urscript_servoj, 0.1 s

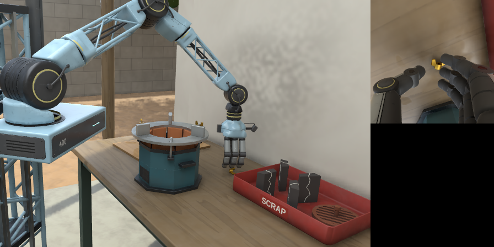R joints -66 59 -32 88 37 45 91, 593 517 48, 1 -4 -100, 32 -95 4, 28, tips 0 -27 176, 30 24 178, 0 25 178, -30 24 178. Torso joints 480. Base. Camera 679 -915 576, -19 95 -26, 98 21 5
servoj([-1.1470, 1.0273, -0.5581, 1.5354, 0.6396, 0.7859, 1.5823])
rq_move(208)
set_thumb([0.000, -0.027, 0.176])
set_index([0.030, 0.024, 0.178])
set_middle([0.000, 0.025, 0.178])
set_ring([-0.030, 0.024, 0.178])
set_torso([0.480])
set_base([0.000, 0.000, 0.0000])

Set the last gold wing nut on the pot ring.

servoj([-1.1489, 1.0200, -0.5614, 1.5356, 0.6349, 0.7940, 1.5852])
rq_move(209)
set_index([0.030, 0.025, 0.178])
set_base([0.000, 0.000, -0.0002])
